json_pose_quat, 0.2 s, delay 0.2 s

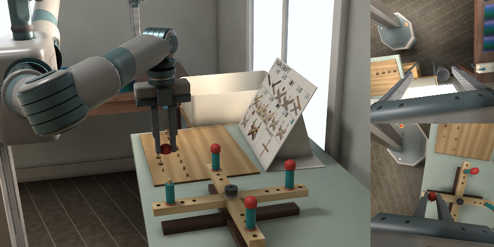R 404 -395 207, 0 1 -100, 100 1 0, 27. L 424 541 345, 0 0 -100, 0 100 0, 128. Base. Camera 267 -1494 673, 16 93 -34, 98 -18 -4
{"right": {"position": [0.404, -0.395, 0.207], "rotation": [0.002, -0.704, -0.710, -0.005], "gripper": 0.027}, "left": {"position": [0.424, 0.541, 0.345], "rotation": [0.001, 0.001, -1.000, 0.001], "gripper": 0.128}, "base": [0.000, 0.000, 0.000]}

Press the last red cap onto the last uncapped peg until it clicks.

{"right": {"position": [0.402, -0.450, 0.201], "rotation": [-0.001, -0.705, -0.709, 0.001], "gripper": 0.016}, "left": {"rotation": [0.000, 0.001, -1.000, 0.000]}}
